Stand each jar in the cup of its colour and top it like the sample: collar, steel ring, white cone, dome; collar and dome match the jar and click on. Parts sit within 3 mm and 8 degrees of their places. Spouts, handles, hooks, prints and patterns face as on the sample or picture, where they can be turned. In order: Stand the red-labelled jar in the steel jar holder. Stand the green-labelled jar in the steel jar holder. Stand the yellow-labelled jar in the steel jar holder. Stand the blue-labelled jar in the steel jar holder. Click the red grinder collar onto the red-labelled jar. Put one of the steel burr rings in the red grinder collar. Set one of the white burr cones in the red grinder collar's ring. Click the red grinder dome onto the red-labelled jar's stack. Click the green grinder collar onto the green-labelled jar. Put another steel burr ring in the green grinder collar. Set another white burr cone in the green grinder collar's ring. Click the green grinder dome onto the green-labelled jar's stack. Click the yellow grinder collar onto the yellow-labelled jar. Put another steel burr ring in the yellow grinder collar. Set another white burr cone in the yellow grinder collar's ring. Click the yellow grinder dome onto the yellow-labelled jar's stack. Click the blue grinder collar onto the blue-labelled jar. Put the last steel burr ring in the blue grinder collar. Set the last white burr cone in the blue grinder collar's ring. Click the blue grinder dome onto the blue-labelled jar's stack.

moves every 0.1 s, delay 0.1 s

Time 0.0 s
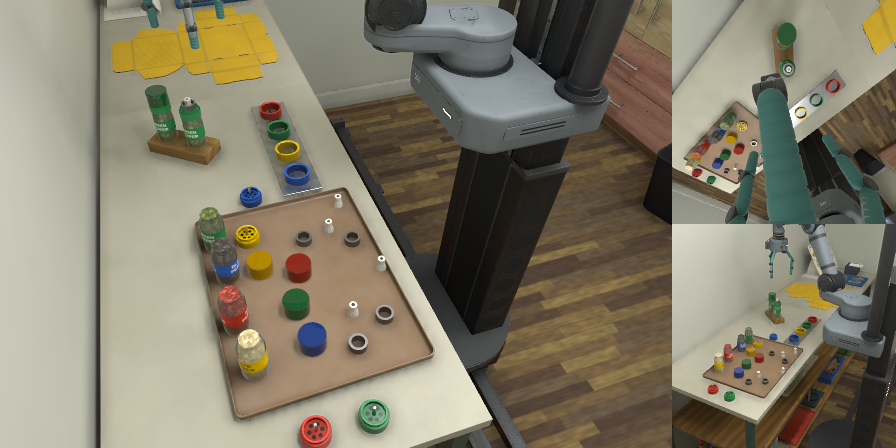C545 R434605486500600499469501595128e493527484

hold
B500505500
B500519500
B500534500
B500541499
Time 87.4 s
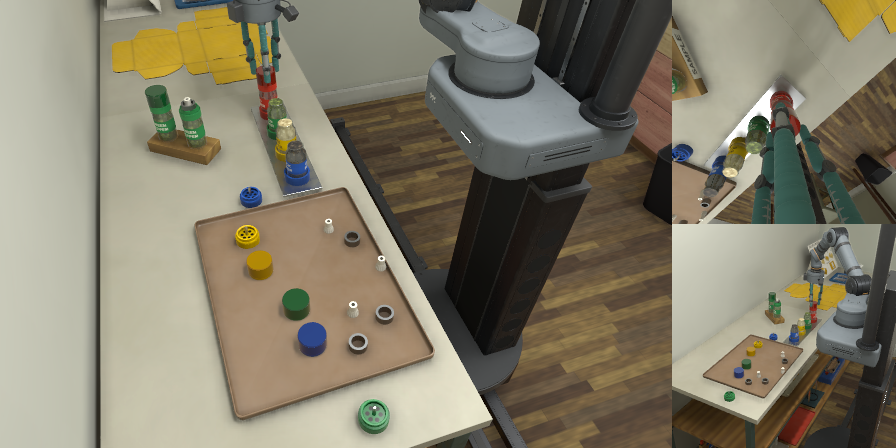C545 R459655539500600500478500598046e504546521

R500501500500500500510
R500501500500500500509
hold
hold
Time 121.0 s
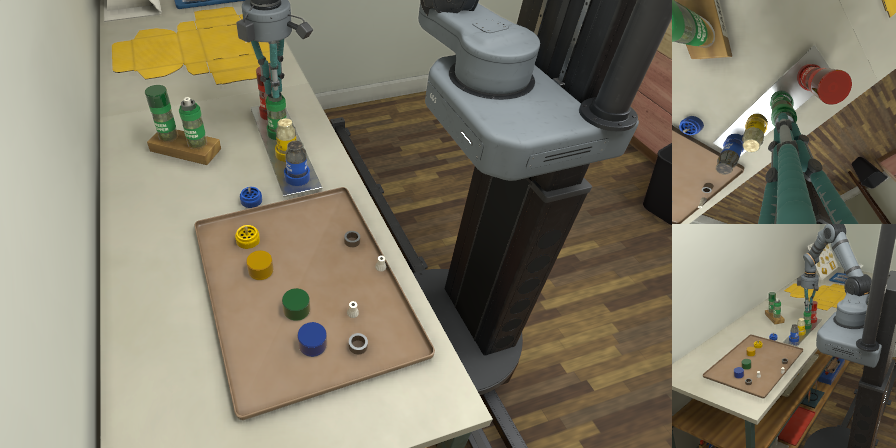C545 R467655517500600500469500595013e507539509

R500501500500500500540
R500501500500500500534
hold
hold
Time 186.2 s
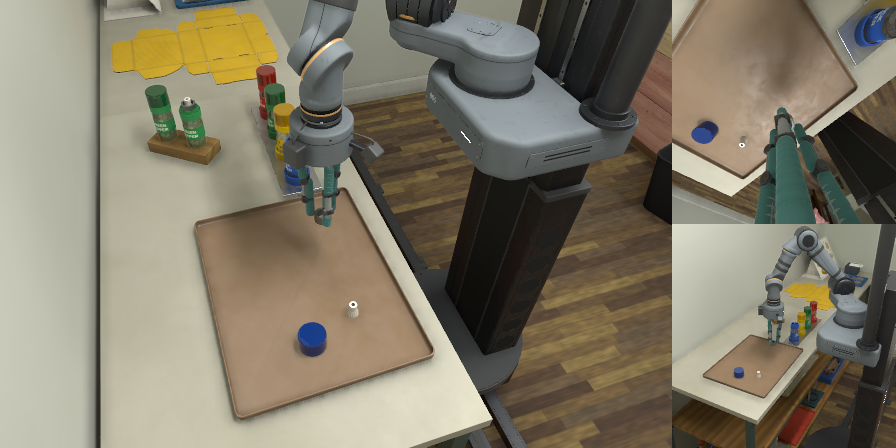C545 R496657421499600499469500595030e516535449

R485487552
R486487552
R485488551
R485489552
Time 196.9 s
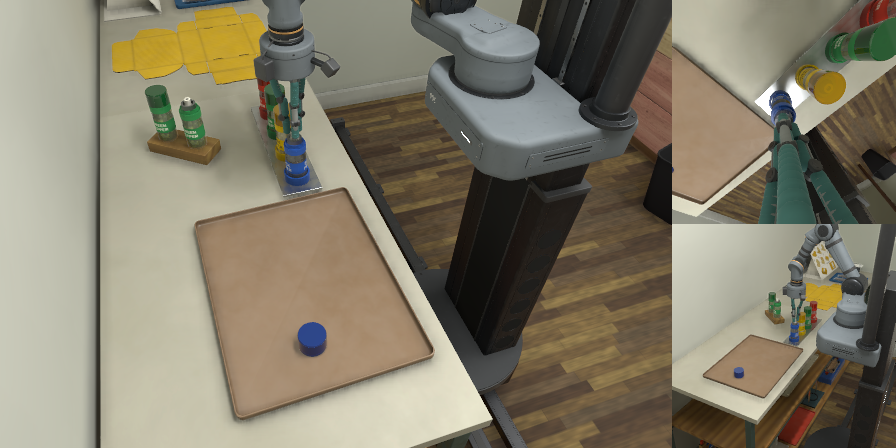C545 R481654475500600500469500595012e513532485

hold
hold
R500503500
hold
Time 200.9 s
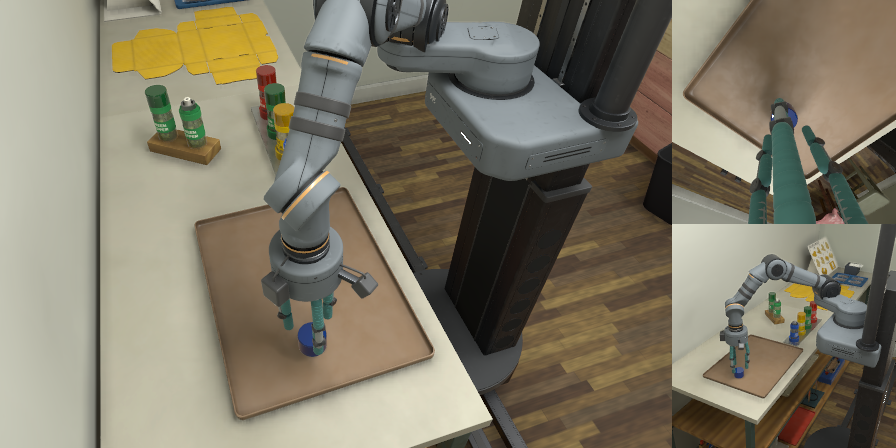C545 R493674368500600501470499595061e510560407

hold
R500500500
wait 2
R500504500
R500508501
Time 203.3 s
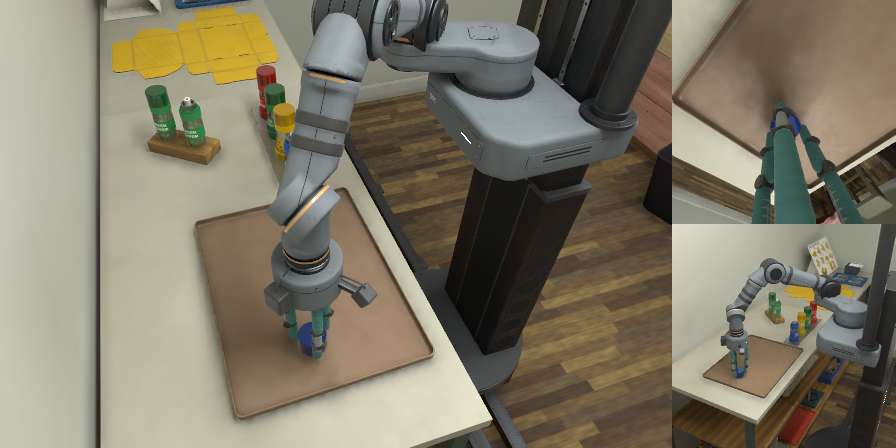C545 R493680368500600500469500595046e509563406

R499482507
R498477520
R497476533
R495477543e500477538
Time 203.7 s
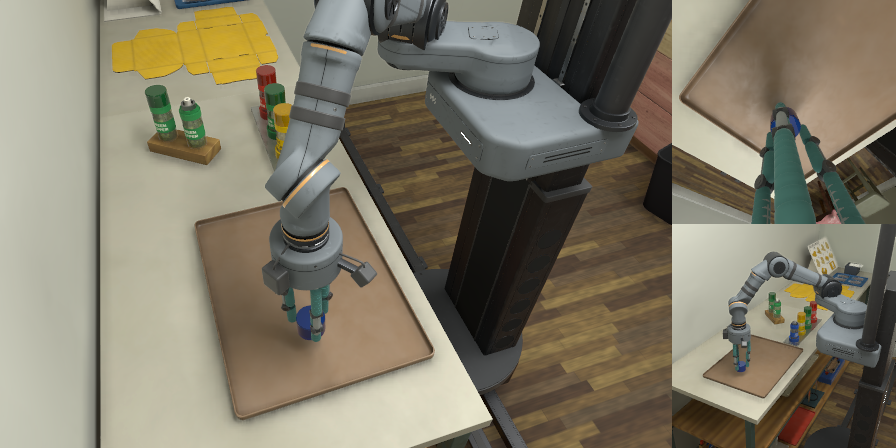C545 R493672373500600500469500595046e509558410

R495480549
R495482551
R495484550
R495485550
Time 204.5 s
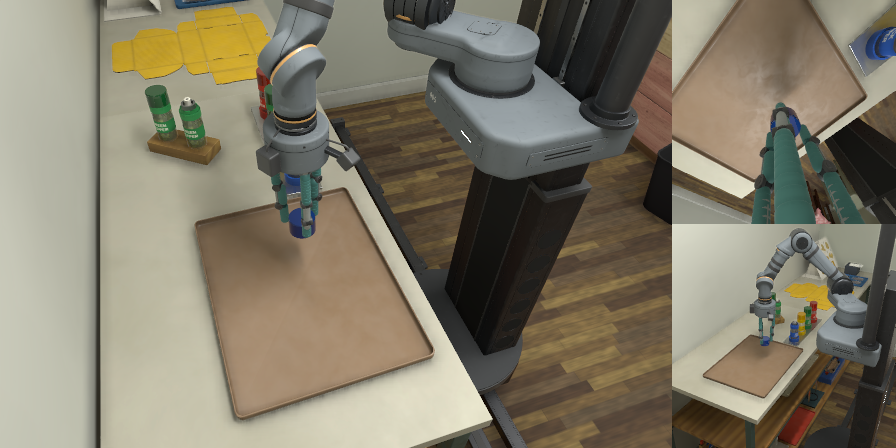C545 R487657416500600499469501595046e511538445

R494486551
R494486551
R494486552
R494487552
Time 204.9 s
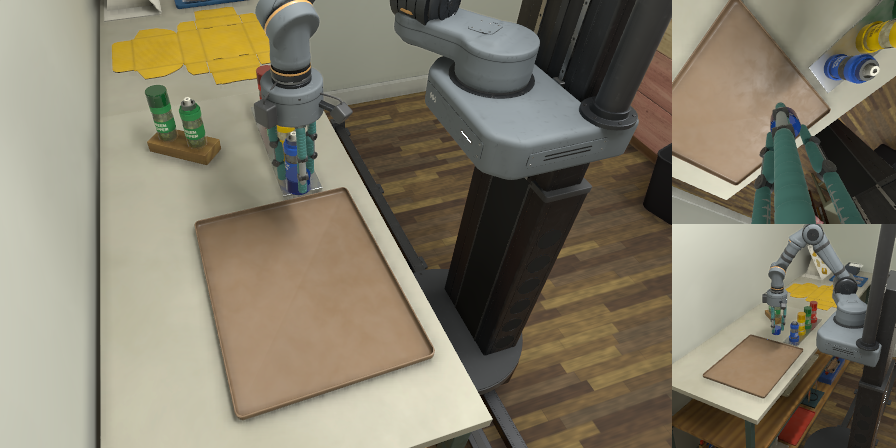C545 R485650438500600499469501595046e513532461

R495488552
R495489552
R495492550
R495496546e507500527
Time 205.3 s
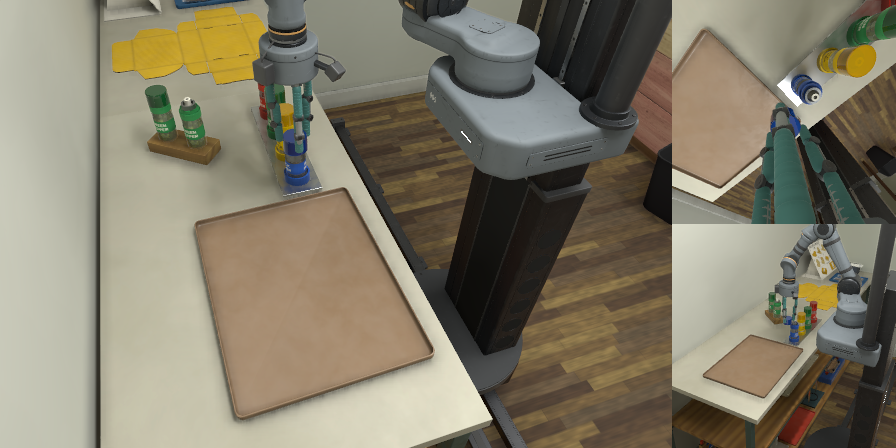C545 R482645461500600499469501595046e517527477

R495500537
R497505523
R498506511
R499504504
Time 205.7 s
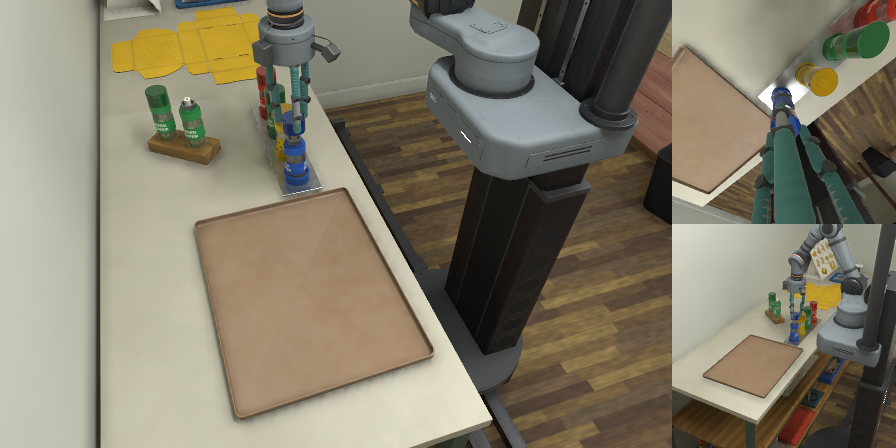C545 R481646475500600500470500595046e518528486

hold
hold
hold
hold
hold
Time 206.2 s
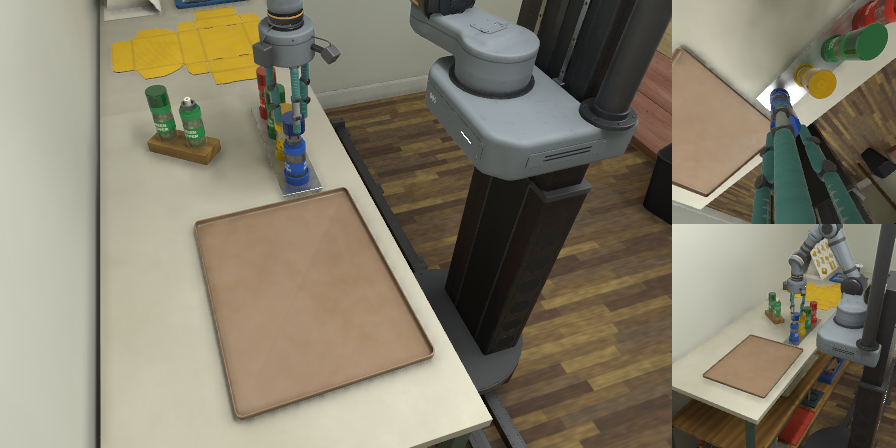C545 R481647475500600500469500595046e518528486

R500503499
R500507499
R500510499
R500511500
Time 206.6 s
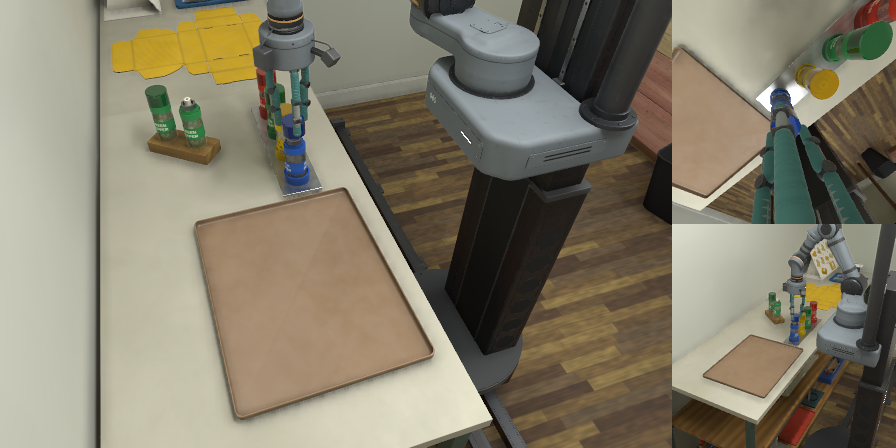C545 R481649475500600500469500595046e517529486

R500512500
R500511500
R500509500
R500508500
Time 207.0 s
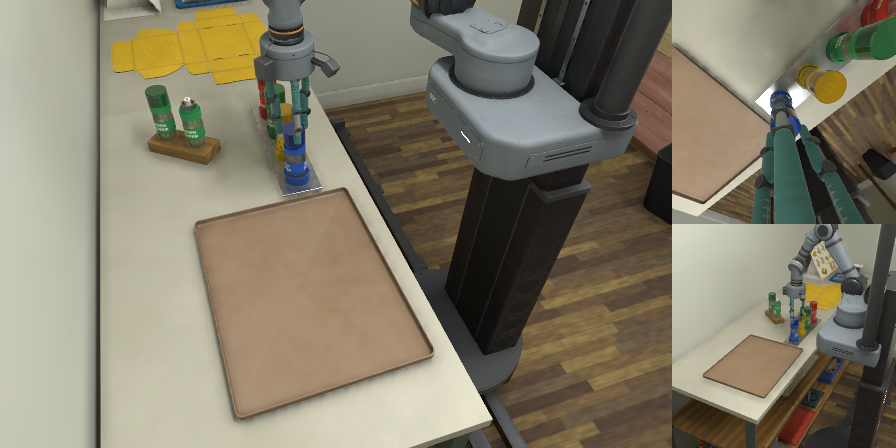C545 R480654475500600500469500595046e513531485

R500509500
R500509500
R500511500
R500513500
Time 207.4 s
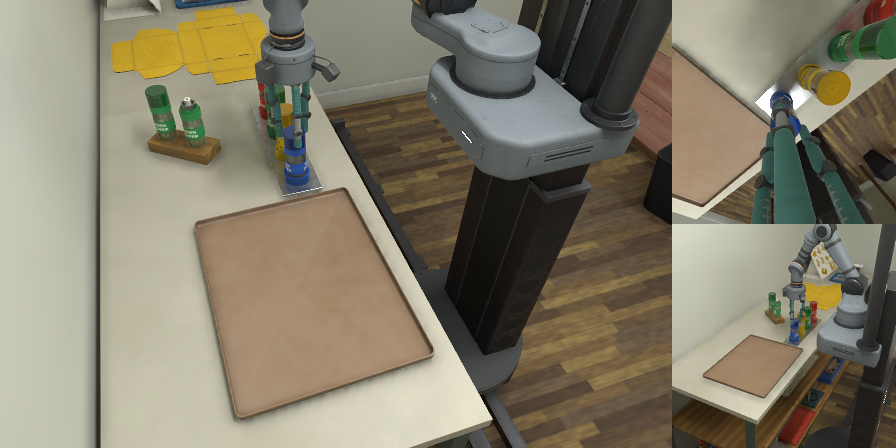C545 R481655475499600500470500595046e512532484

R500515501
R500514501
R500507501
R500498501
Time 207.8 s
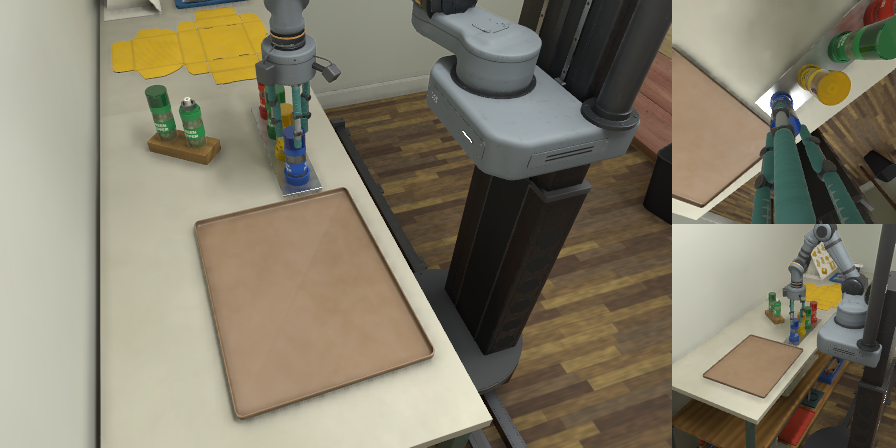C545 R481655475499600500470499595046e511532484

R500495500
R500493500
hold
R500498500
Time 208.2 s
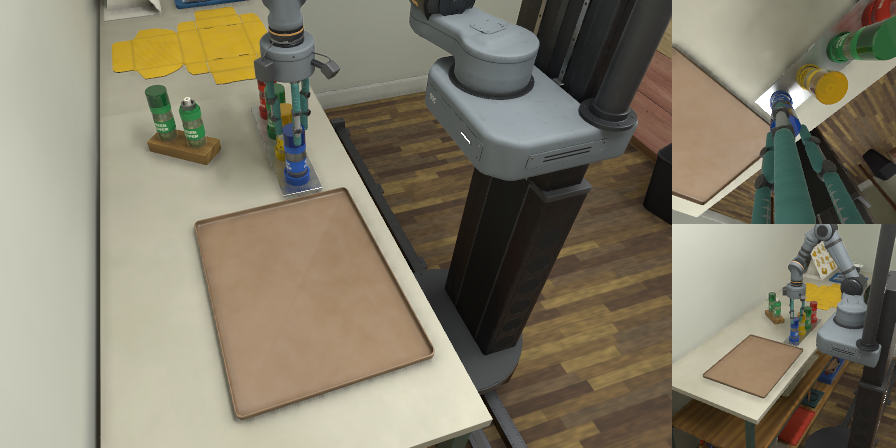C545 R481653475500600500469500595046e513531485

hold
R500499500
hold
hold
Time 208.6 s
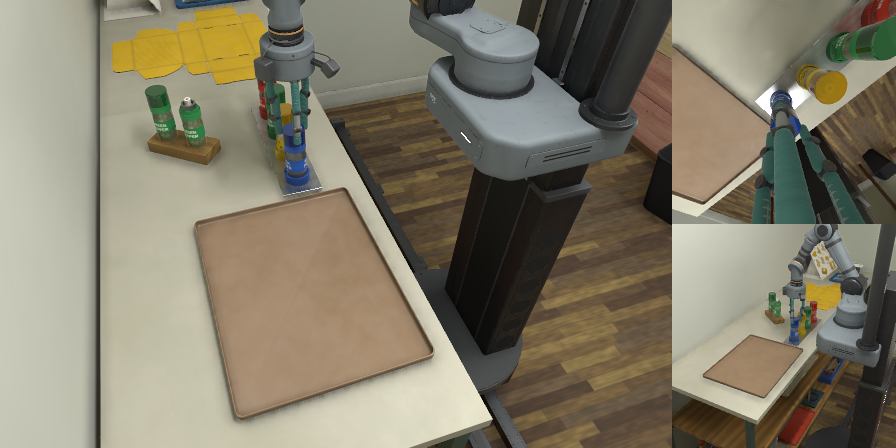C545 R480653475500600500469500595046e513531485

hold
R500503500
R500505500
R501505500
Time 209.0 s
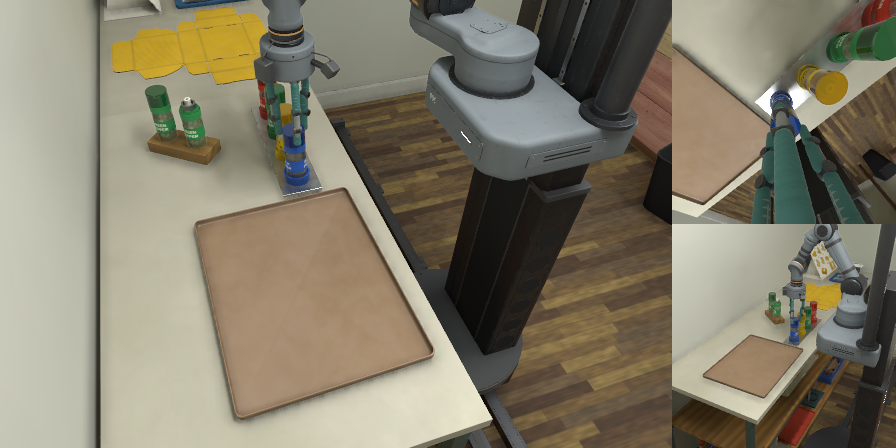C545 R480654475500600500469500595046e513531485

R500504500
hold
hold
R500502500500500499514
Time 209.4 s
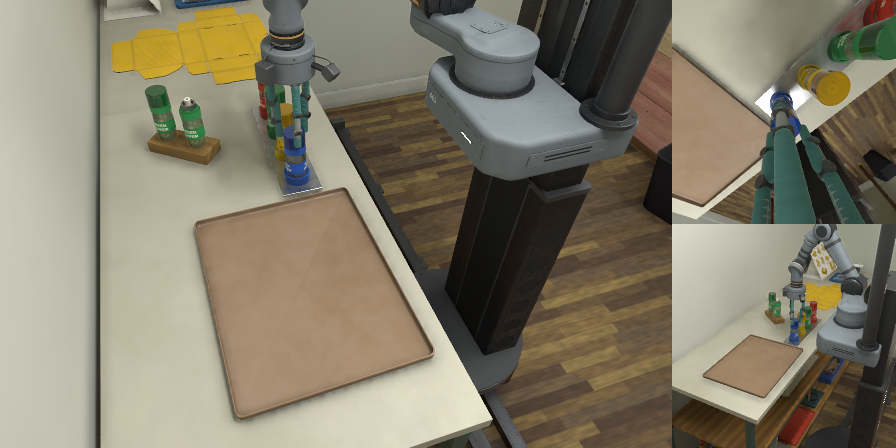C545 R481655475500600500470500595046e512532484

hold
hold
hold
R500498500
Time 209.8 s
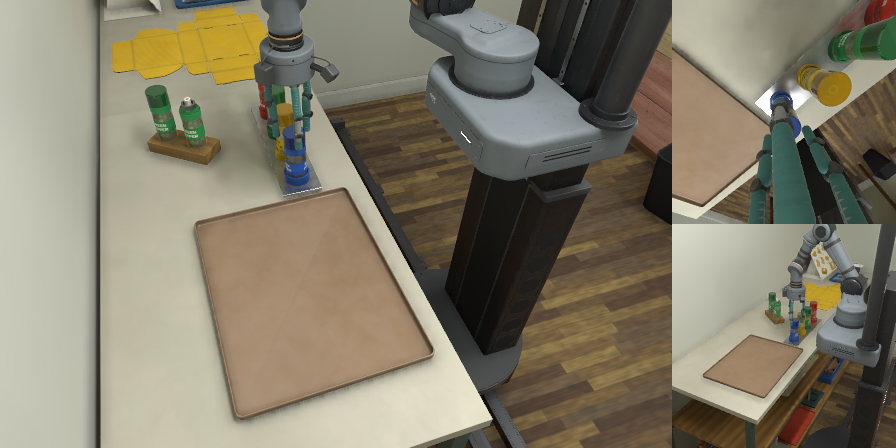C545 R480656475500600500470500595060e511532484

R500492500
R500484500
R500474500
R500468500
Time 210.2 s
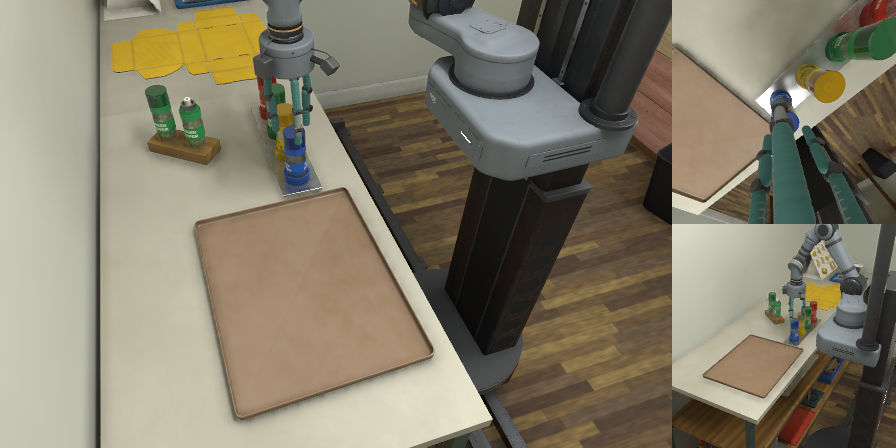C545 R481651475500600500469500595060e514530485

R500466500
R500469500
R500477500500500500500
R500485500
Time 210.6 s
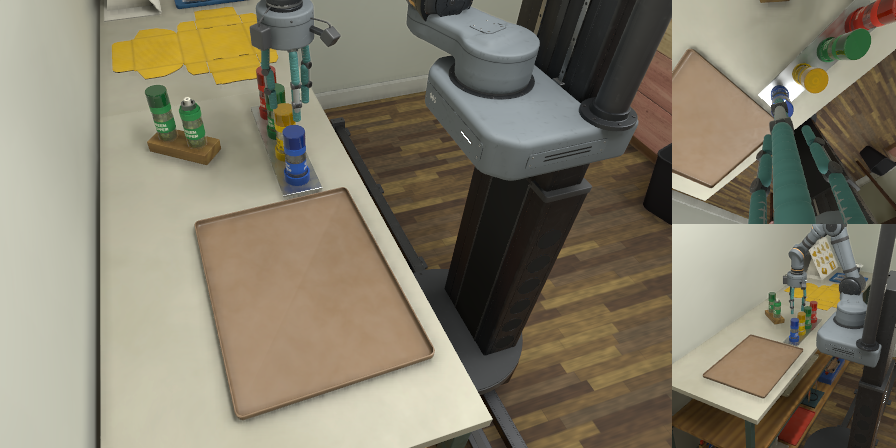C545 R481637475500600500469500595060e522525487

R499492500
hold
hold
hold
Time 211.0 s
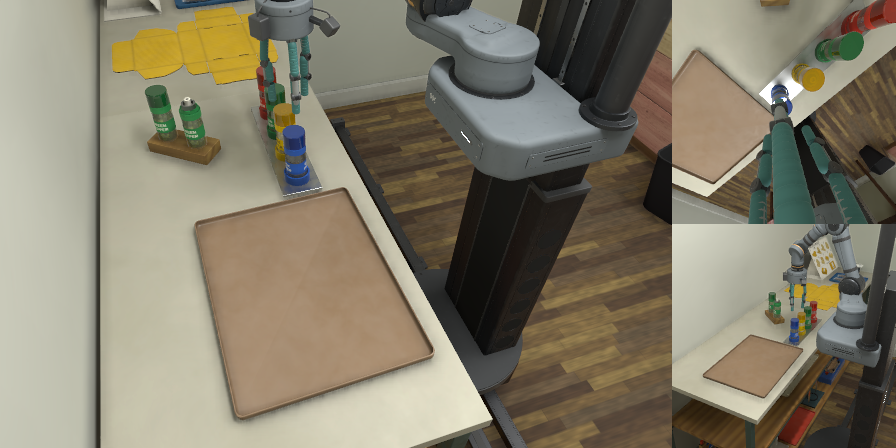C545 R480634475500600500469500595060e525523488

hold
hold
hold
hold
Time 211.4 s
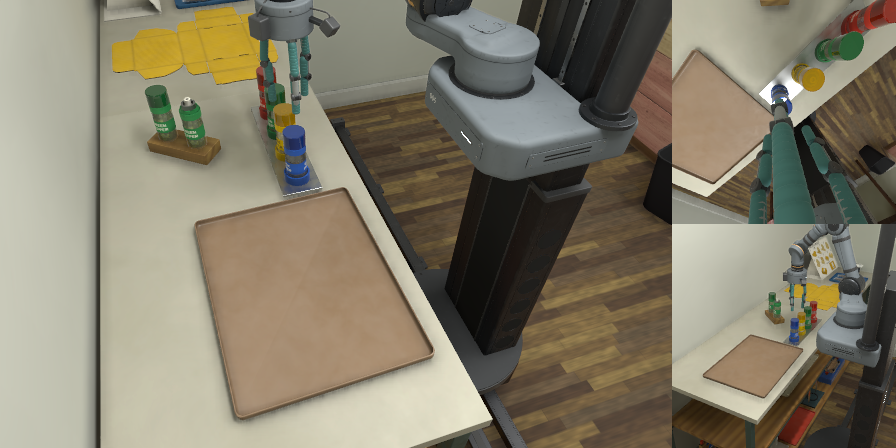C545 R480634475500600500469500595060e525523488

hold
hold
hold
hold
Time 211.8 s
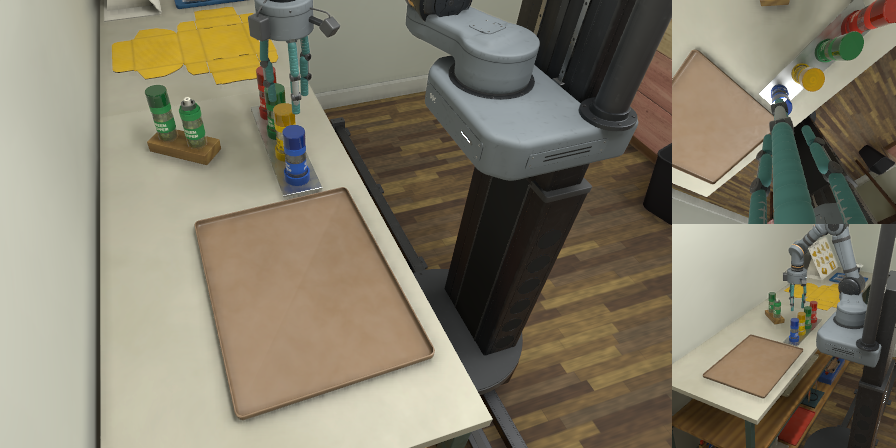C545 R480634475500600500469500595060e525523488

done
